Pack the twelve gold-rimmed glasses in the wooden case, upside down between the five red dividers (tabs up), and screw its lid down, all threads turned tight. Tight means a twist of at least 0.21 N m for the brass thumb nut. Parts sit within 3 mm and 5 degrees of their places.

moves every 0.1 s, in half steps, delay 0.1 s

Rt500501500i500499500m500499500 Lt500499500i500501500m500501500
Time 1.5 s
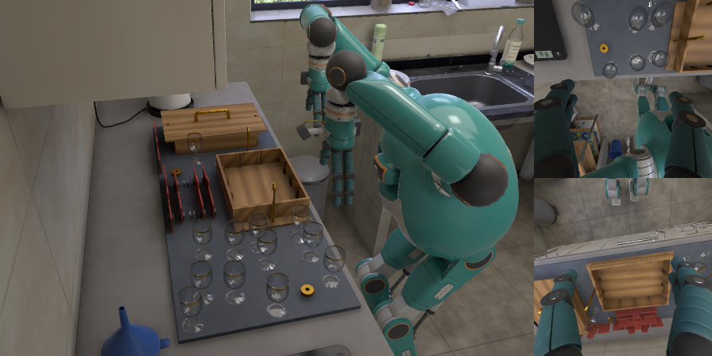C534 R542653540500600499514499401126t500425646i512574647m488574647e547608615 L543641453500600500486500599126t500575645i512426647m488426647e600618418

R486500506486500510500t500509500i500491500m500491500 L500508513t500491500i500509500m500509500
R464502514467502527500t500512500i500488500m500488500 L502520534t500488500i500512500m500512500
R444498525445502542500t500511500i500489500m500489500 L505532560t500489500i500511500m500511500
R433490528432502552500t500508499i500490499m500490499 L505544579t500491500i500511500m500511500
R425478527425504554500t500507500i500489500m500489500 L507550588t500493500i500511500m500511500
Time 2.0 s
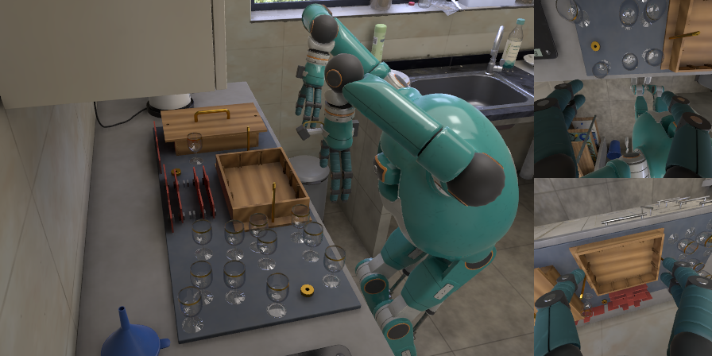C534 R533652543478593471516474405107t500437646i512561647m488561647e549612629 L543646462500600500486500599107t500563646i512438647m488438647e599618419

R420468524424510550500t500506500i500489500m500489500e565568629 L506552590t500494500i500511500m500511500e475486522
R405458532422516543500t500506500i500488500m500488500e570568607 L507552586500498500500t500494500i500511500m500511500
R384448544420522536500t500507500i500489500m500489500e562564584 L507548580t500494500i500511500m500511500
R380446558426520530500t500507500i500489500m500489500 L504538564t500493500i500511500m500511500
R390446567439512528500t500508500i500488500m500488500 L502526542t500492500i500511500m500511500
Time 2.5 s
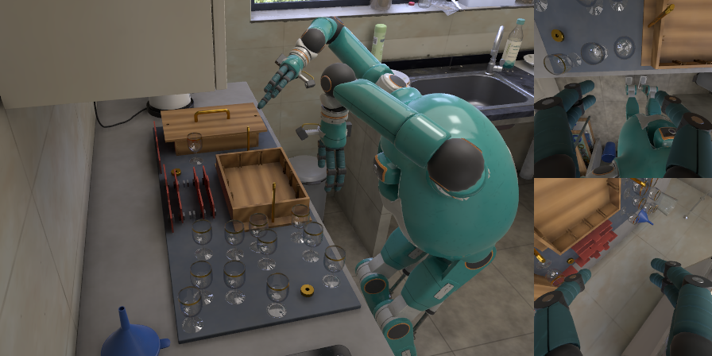C534 R503639553440532427527422444079t500448646i512543647m488543647e567632664 L545660486500600499485501599079t500553646i512456647m488456647e589614426

R409450566452506527500t500509500i500488500m500488500 L501516525t500491500i500512500m500512500
R447462549470500522500t500509500i500488500m500488500 L501508511t500491500i500512500m500512500
R481474530485496516500t500509500i500488500m500488500 L501502504t500491500i500512500m500512500
R492480520492494512500t500509500i500488500m500488500 Lt500491500i500513500m500513500
R495482517494494513500t500512500i500487500m500487500 Lt500489500i500513500m500513500
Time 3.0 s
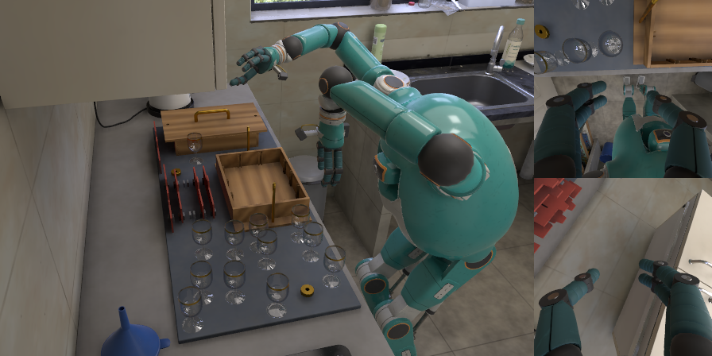C534 R490630564437503422540416464052t500459646i512528647m488528647e572637668 L545663489500600500485500599053t500541646i512471647m488471647e587614428

R494480519496494513500t500512500i500487500m500487500 Lt500488500i500513500m500513500
R494480519494494513500t500512500i500494500m500494500e515488500 Lt500487500i500506500m500506500
R499478518495492515500t500513500i500494500m500494500e516482501 Lt500487499i500506499m500506499
R511478518499488516500t500513500e522488505 Lt500486499i500504499m500504499
R521482515503486518500t500503499i500496499m500496499e519496506 Lt500497499i500504499m500504499
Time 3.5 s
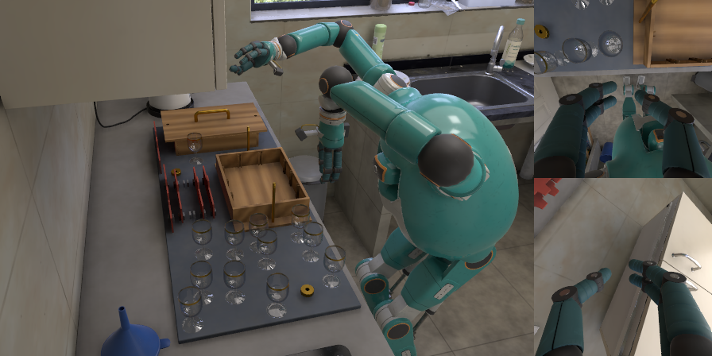C534 R490624568443491418554421471022t500477646i512515647m488515647e576635669 L545663489500600500485500599022t500523646i512484647m488484647e587614428

R523486513505484518500t500503499i500498499m500498499e515504507 Lt500498500i500502500m500502500
R543486511513476527500t500505499i500497499m500497499e517512512 Lt500497499
R566492510521468534500t500514496i500491497m500491497 Lt500486496i500508497m500508497
R583502509529462536500t500520492i500486494m500486494 Lt500496500i500501500m500501500
R605520507542452540500t500500501i500501500m500501500 Lt500499500i500502500m500502500
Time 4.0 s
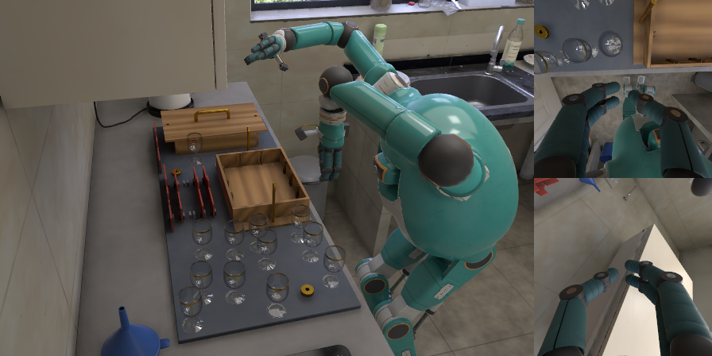C534 R502621571465491407576439477003t500488644i512509645m488509645e581637672 L545663489500600500485500599006t500513644i512490645m488490645e587614427

R619546509557446545500i500507502m500507502 Lt500494497i500506498m500506498
R614572518567446541500 Lt500501501i500497501m500497501
R599588526574450537500t500496502i500505502m500505502
R574598537580456533500
R552598547584460528500
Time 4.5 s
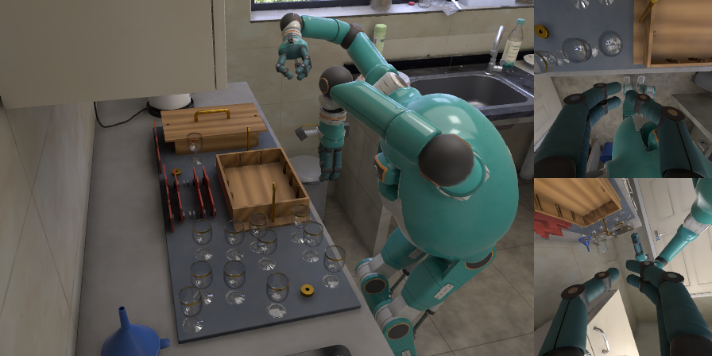C534 R531639577505541409598479496010t500486645i512513646m488513646e586639674 L545663489500600500485500599007t500513645i512489646m488489646e587614427

R526590558589466523500
R505578564592472522500
R482560568592480520500
R468542563588484519500
R466522550572490518500
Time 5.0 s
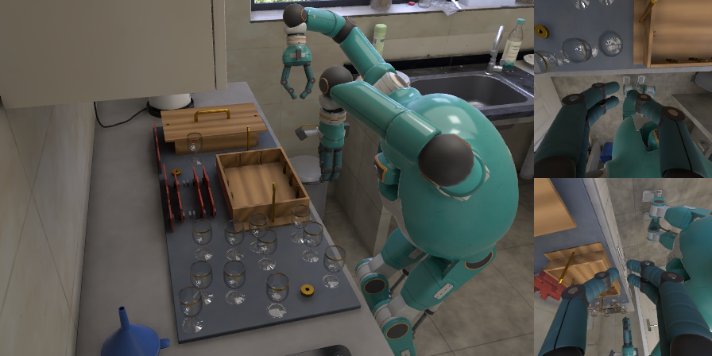C534 R533661596507595469599496512011t500486646i512513647m488513647e577632669 L545663489500600500485500599009t500514645i512487647m488487647e587614428

R473508534550494513500
R485502514527496506500
hold
R500500500502500501500
hold
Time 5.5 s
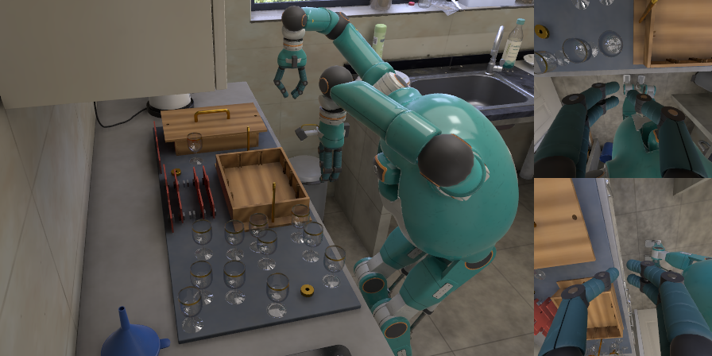C534 R528662603500600500599500515011t500486646i512513647m488513647e569626662 L545663489500600500485500599009t500514645i512487647m488487647e587614428

B501500500
B508497503
B521493506
R494504500 L494502500 B535488510
B547484513
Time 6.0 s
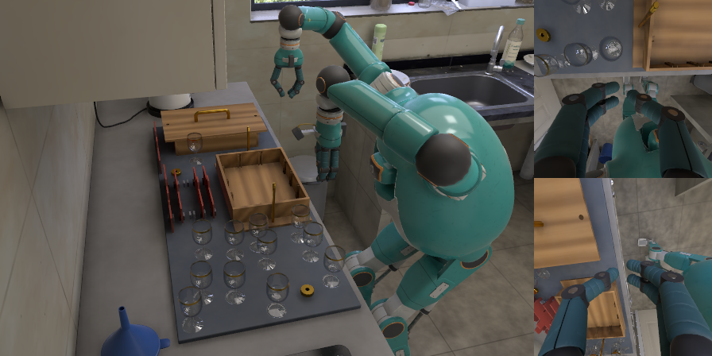C534 R523662603499600500599501516011t500486646i512513647m488513647e565626662 L542662489499600500484500599009t500514645i512487647m488487647e585614428

B554482516
B557481517
B556482517
B550484515
B541487512
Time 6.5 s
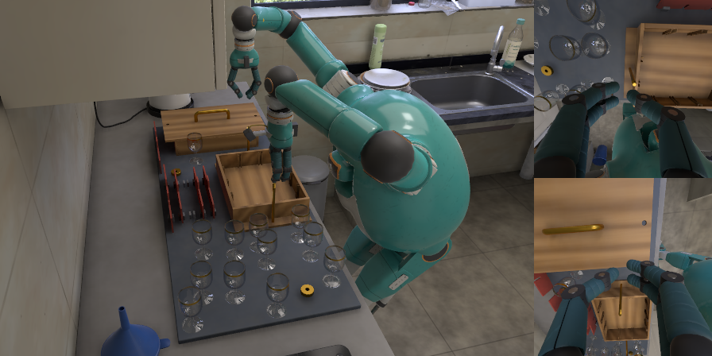C534 R488663601500600500598500522011t500486646i512513647m488513647e529626663 L513663488500600500478500598009t500514645i512487647m488487647e562614430

B529490508
B515495504
hold
hold
hold
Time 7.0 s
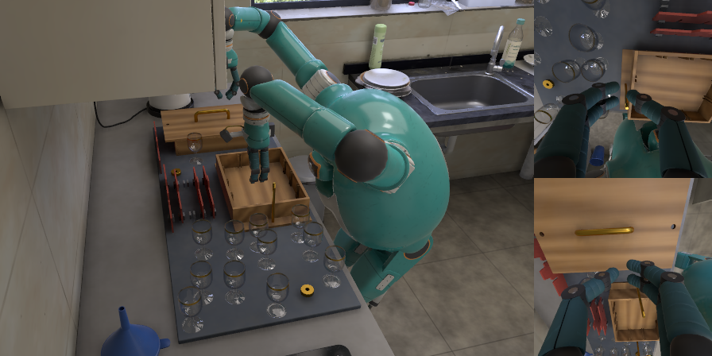C534 R476663599500600500597500524011t500486646i512513647m488513647e511626662 L503663488500600500476500597009t500514645i512487647m488487647e551614430

hold
hold
hold
hold
R482506490 L477506508500518500500
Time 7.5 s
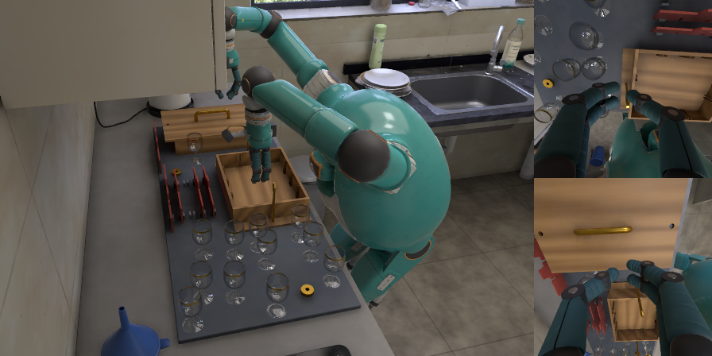C534 R477663599500600500597500524011t500486646i512513647m488513647e512626662 L504663488500600500476500597009t500514645i512487647m488487647e551614430

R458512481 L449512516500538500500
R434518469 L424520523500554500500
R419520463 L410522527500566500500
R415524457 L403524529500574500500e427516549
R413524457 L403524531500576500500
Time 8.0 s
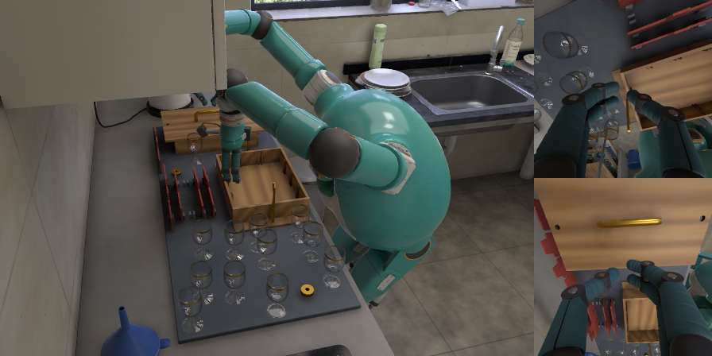C534 R462667592501600500597499524011t500486646i512513647m488513647e504625654 L487667493500600500520500598009t500514645i512487647m488487647e539617436

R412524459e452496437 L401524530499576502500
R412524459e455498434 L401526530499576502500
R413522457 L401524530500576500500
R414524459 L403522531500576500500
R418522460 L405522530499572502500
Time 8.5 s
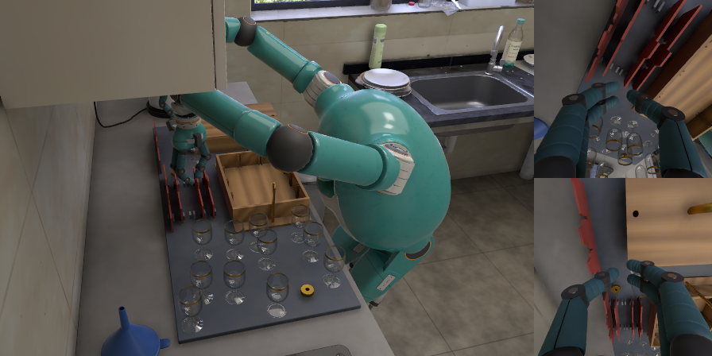C534 R436674579501600500597499524011t500486646i512513647m488513647e488625632 L458674502501600500583499556010t500514645i512487647m488487647e516626457

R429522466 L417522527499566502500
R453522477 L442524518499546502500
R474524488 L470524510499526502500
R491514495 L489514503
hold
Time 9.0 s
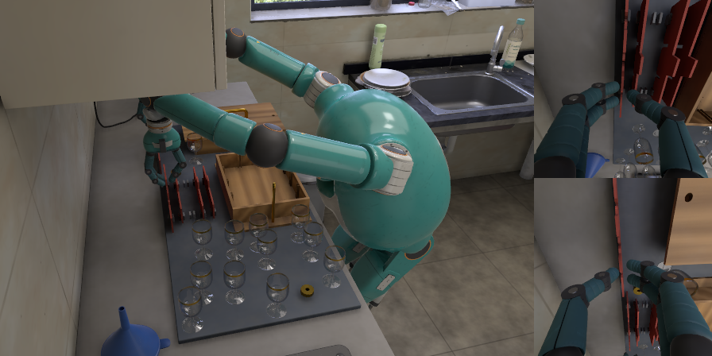C534 R425680574501600500597499524011t500486646i512513647m488513647e482629621 L444680506501600500597499523010t500514645i512487647m488487647e508633470

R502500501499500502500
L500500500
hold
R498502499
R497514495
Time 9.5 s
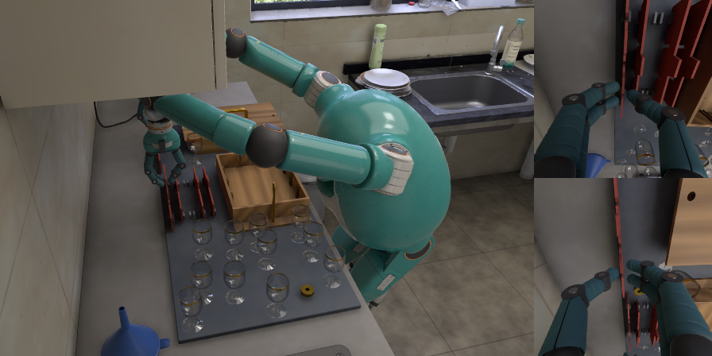C534 R425680574500600500597500524011t500486646i512513647m488513647e483629622 L444680506500600500597500523010t500514645i512487647m488487647e509633470

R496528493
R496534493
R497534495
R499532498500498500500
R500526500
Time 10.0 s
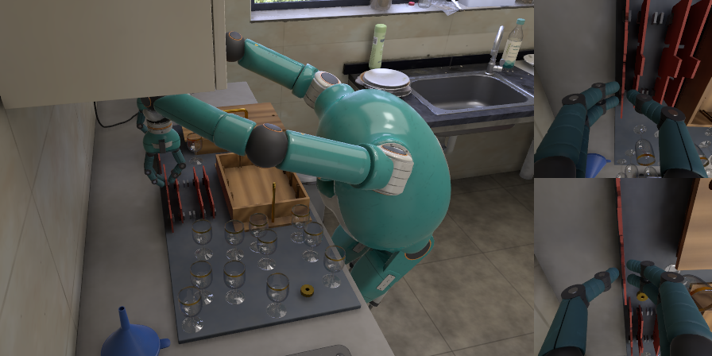C534 R425688572500600500597500524011t500486646i512513647m488513647e481632621 L444680506500600500597500524010t500514645i512487647m488487647e509633469

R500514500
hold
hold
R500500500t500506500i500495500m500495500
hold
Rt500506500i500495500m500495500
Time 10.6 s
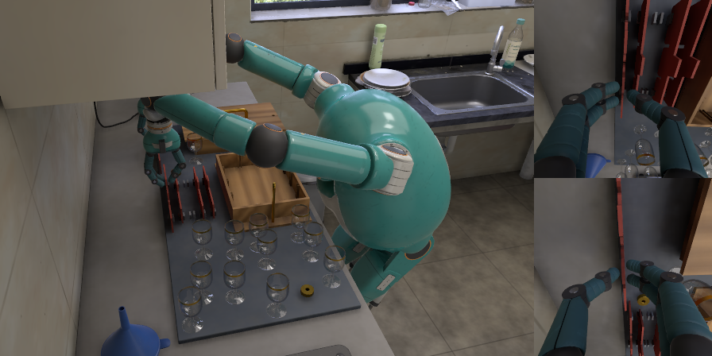C534 R424690572500600500597500525007t500488646i512511647m488511647e481633622 L444680506500600500597500524010t500514645i512487647m488487647e509633469

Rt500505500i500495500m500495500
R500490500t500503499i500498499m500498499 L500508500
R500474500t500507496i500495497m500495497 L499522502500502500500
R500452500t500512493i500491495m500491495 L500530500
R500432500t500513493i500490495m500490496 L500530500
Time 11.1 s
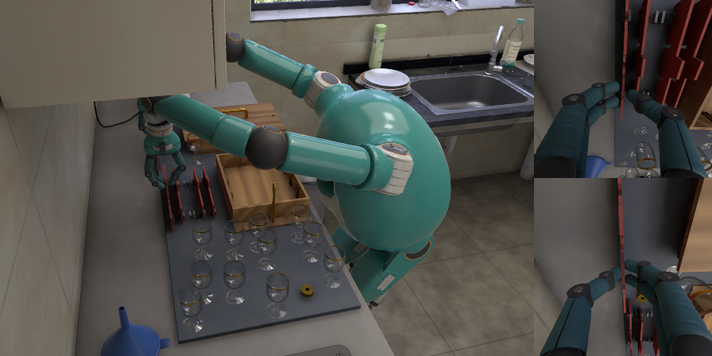C534 R424687572500600500597500525000t500491646i512509647m488508646e481633622 L444683507500600500597500523010t500514645i512487647m488487647e508634469

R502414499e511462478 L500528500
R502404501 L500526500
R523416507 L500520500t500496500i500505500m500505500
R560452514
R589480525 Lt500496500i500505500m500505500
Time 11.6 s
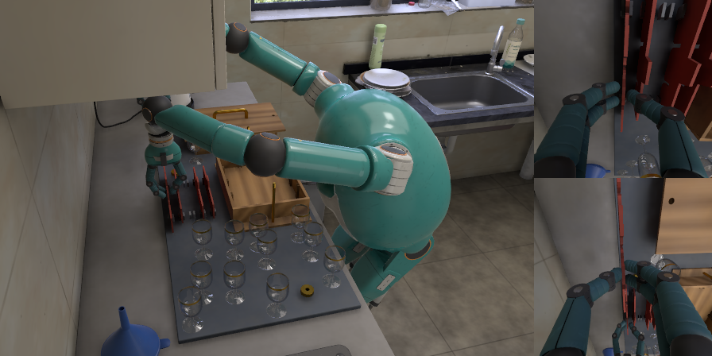C534 R430664574500600500597500525000t500492645i512508646m488508646e486622622 L444690506500600500597500523004t500511645i512490647m488490647e508637467

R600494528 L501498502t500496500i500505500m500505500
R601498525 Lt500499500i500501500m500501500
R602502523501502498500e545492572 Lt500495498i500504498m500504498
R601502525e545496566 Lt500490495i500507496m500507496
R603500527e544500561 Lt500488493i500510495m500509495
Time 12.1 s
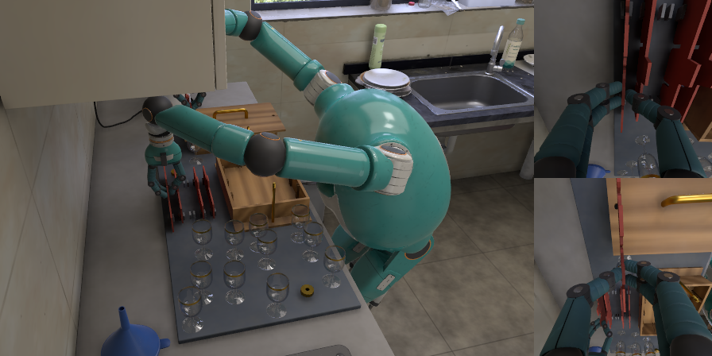C534 R454663580499600500597501524000t500492645i512508646m488508646e495620639 L444689507500600500597500523001t500510645i512492647m488492647e508637467

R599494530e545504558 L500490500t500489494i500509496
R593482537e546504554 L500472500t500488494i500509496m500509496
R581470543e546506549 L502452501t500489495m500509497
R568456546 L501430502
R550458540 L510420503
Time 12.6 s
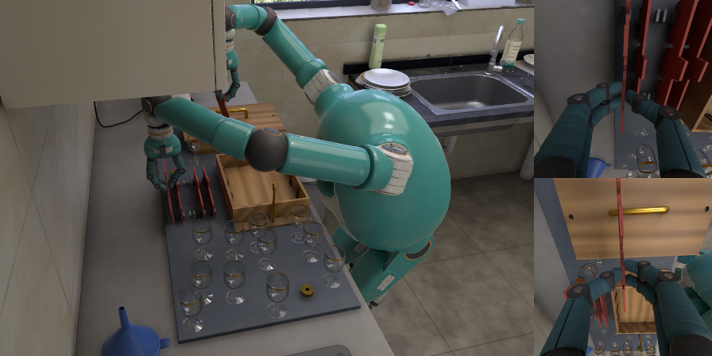C534 R480657591499600500597501524000t500492645i512508646m488508646e509621657 L444680507500600500597500523000t500509644i512493646m488493646e508633470

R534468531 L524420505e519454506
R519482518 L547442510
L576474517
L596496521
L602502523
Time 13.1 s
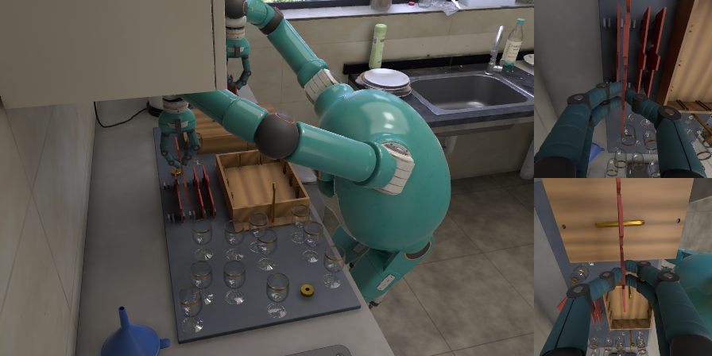C534 R484652596500600500597500524000t500492645i512508646m488508646e512622660 L457668510500600499597500523000t500509644i512493646m488493646e513625465

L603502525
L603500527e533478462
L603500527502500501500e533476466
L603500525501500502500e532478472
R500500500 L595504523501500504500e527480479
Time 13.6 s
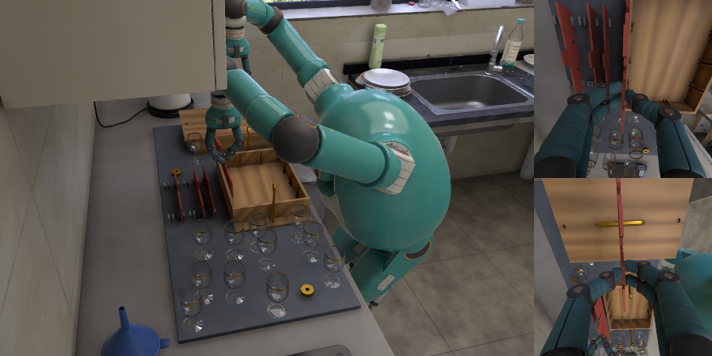C534 R484652596500600500597500524000t500492645i512508646m488508646e512622660 L485668516498600499597502523000t500509644i512493646m488493646e522619453

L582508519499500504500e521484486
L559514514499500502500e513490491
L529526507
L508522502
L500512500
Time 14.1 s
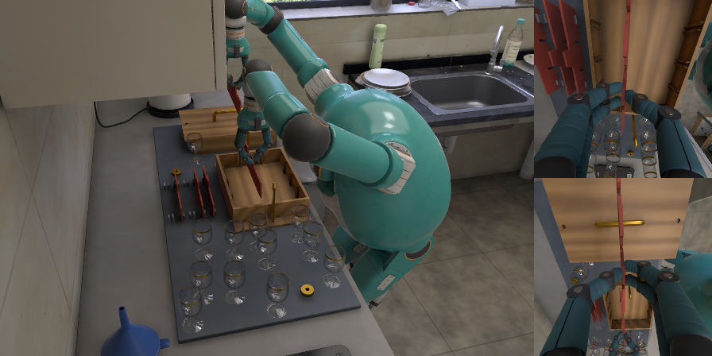C534 R484652596500600500597500524000t500492645i512508646m488508646e512622660 L501672520496600499597505523000t500509644i512493646m488493646e527616449

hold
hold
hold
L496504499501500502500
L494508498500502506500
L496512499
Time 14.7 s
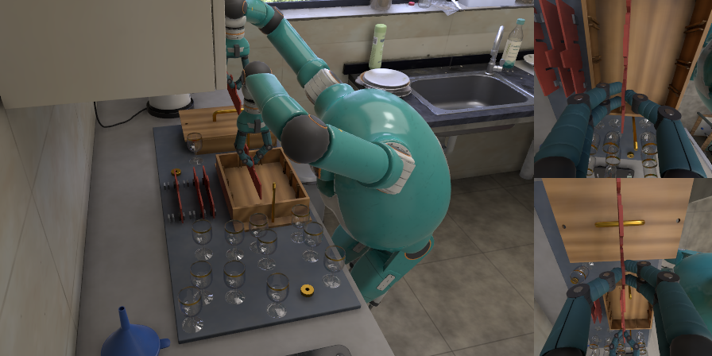C534 R484652596500600500597500524000t500492645i512508646m488508646e512622660 L500673520495600499597505523000t500509644i512493646m488493646e527617449

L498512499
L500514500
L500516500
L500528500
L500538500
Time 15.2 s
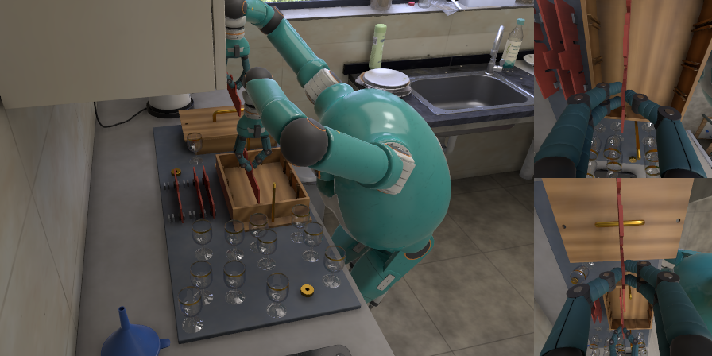C534 R484652596500600500597500524000t500492645i512508646m488508646e512622660 L500677520493600499597507522000t500509644i512493646m488493646e526619448

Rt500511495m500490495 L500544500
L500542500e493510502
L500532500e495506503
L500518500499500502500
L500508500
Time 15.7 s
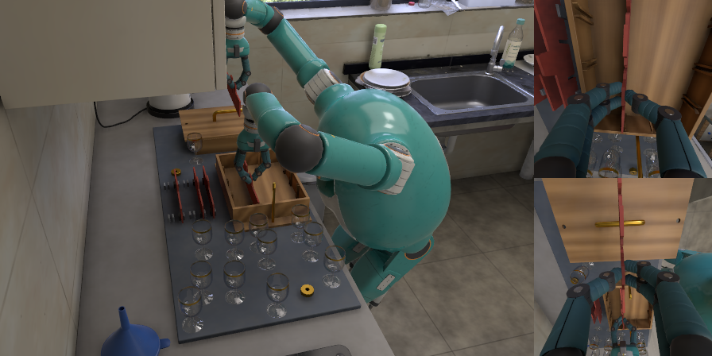C534 R484652596500600500597500524000t500492645i512508646m488508646e512622660 L500687520493600499597507522000t500509644i512493646m488493646e524622448

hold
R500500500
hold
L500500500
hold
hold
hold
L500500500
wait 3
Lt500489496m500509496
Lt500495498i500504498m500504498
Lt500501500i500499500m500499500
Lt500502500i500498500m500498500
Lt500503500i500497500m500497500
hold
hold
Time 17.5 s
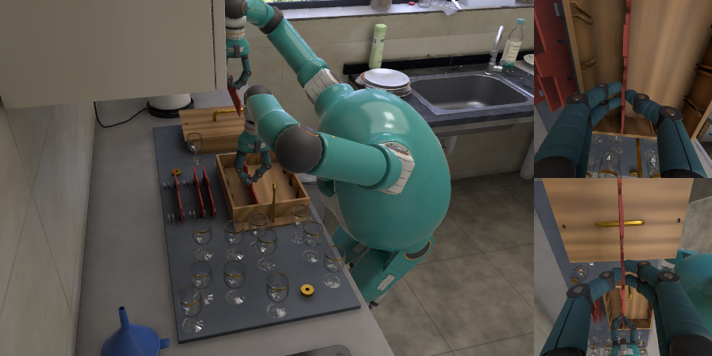C534 R484652596500600500597500524000t500492645i512508646m488508646e512622660 L500688520493600498597508522004t500512645i512490646m488490646e524622448

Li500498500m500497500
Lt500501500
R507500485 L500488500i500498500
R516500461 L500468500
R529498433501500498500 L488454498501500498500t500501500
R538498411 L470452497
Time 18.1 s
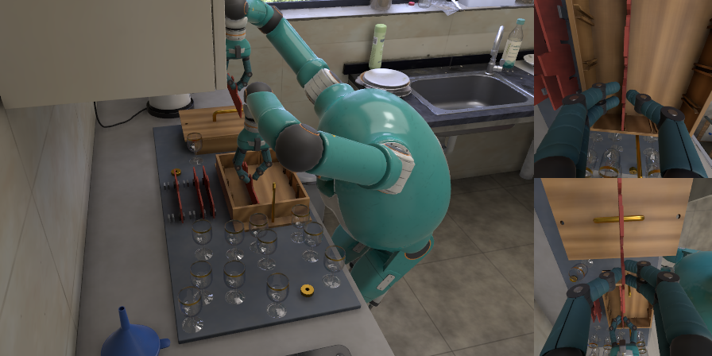C534 R486652592500600500597500524000t500492645i512508646m488508646e511620658 L500684520492600498597508522008t500513645i512487646m488487646e524621448

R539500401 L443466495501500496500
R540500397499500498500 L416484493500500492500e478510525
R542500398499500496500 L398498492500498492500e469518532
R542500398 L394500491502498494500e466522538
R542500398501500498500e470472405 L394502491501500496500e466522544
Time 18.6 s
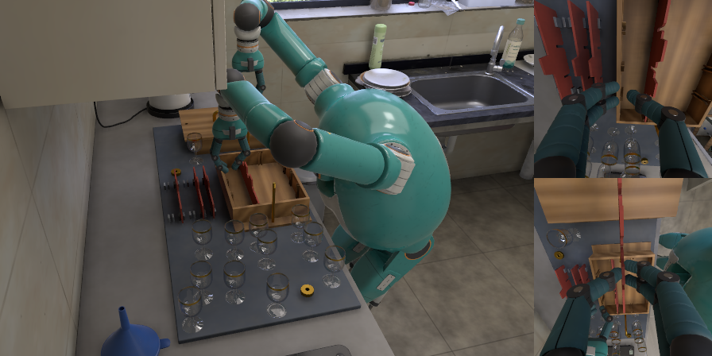C534 R498652564502600501597498524000t500492645i512508646m488508646e501608634 L479677518499600500597501523009t500514645i512487646m488487646e519624455

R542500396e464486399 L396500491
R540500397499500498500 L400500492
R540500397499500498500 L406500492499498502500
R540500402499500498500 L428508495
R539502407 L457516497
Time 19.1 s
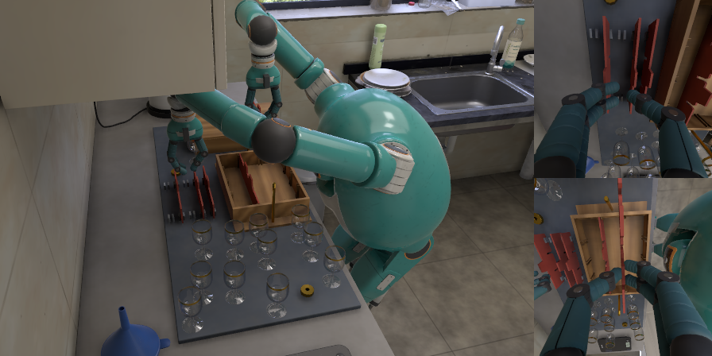C534 R508652539503600502597497524000t500492645i512508646m488508646e496604612 L455677516501600500597499523009t500514645i512487646m488487646e511628467

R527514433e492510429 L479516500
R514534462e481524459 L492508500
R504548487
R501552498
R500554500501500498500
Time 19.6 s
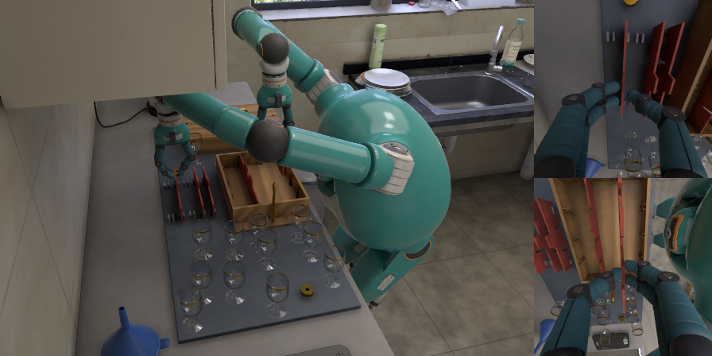C534 R514659523504600501597496524000t500492645i512508646m488508646e494606596 L449680516500600500597500523009t500514645i512487646m488487646e509631471

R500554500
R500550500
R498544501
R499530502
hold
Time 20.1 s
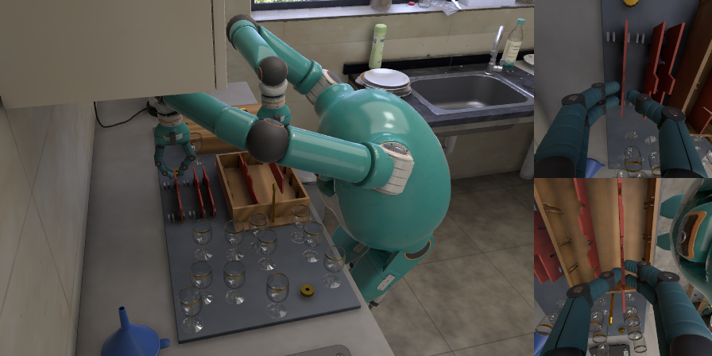C534 R514673524505600501597495524000t500492645i512508646m488508646e490612595 L449680516500600500597500523009t500514645i512487646m488487646e509631471

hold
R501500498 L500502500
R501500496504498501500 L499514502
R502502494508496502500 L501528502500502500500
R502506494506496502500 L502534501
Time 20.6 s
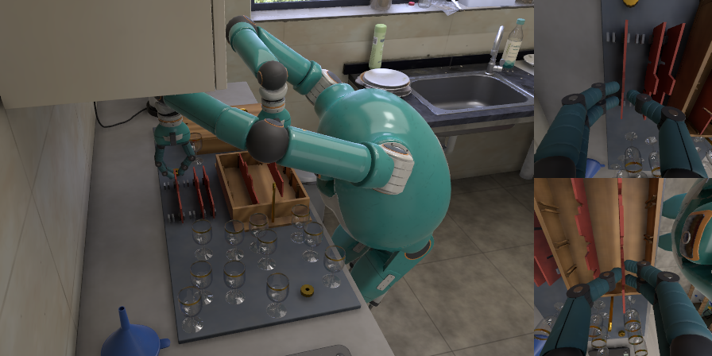C534 R515674523504600502597495524000t500492645i512508646m488508646e490612594 L449681516500600500597500523009t500514645i512487646m488487646e509631471

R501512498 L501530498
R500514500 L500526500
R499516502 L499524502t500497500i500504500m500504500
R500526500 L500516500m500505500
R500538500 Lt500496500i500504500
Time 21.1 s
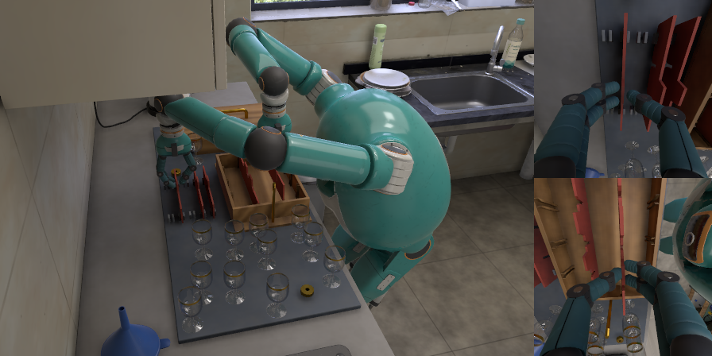C534 R515677523504600505596495526000t500492645i512508646m488508646e490613591 L449689516500600500597500523009t500513645i512487646m488488646e508635469

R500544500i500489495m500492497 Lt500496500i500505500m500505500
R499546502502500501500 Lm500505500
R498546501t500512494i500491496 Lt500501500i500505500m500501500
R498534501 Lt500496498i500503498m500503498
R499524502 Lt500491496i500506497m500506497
